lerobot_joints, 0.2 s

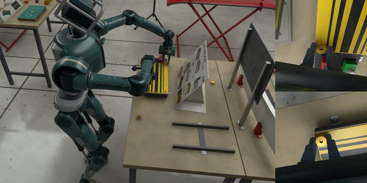R joints 85 0 -99 85 -94 81 -97, 399 83 72, -1 0 -100, -4 100 0, 25. L joints 88 56 -101 78 -88 76 104, 519 385 73, 1 -2 -100, -99 13 -1, 25. Torso joints 435. Base. Camera 419 -1129 1092, -5 75 -66, 100 9 3
{"right_j1.pos": 84.8, "right_j2.pos": 0.3, "right_j3.pos": -98.8, "right_j4.pos": 85.1, "right_j5.pos": -93.9, "right_j6.pos": 80.6, "right_j7.pos": -96.8, "right_grip.pos": 22, "left_j1.pos": 87.7, "left_j2.pos": 56.4, "left_j3.pos": -101.3, "left_j4.pos": 77.8, "left_j5.pos": -87.8, "left_j6.pos": 76.0, "left_j7.pos": 104.0, "left_grip.pos": 23, "t1.pos": 435.2, "forward.pos": 0.0, "left.pos": 0.0, "turn_left.pos": 0.0}

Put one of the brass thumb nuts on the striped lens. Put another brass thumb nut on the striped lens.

{"right_j1.pos": 84.2, "right_j2.pos": 0.2, "right_j3.pos": -98.3, "right_j4.pos": 84.7, "right_j5.pos": -94.4, "right_j6.pos": 81.3, "right_j7.pos": -69.0, "right_grip.pos": 19, "left_j1.pos": 86.9, "left_j2.pos": 56.3, "left_j3.pos": -100.2, "left_j4.pos": 77.8, "left_j5.pos": -88.5, "left_j6.pos": 76.2, "left_j7.pos": 75.0, "left_grip.pos": 20, "t1.pos": 434.9, "forward.pos": -0.1, "left.pos": 0.1, "turn_left.pos": 0.0}
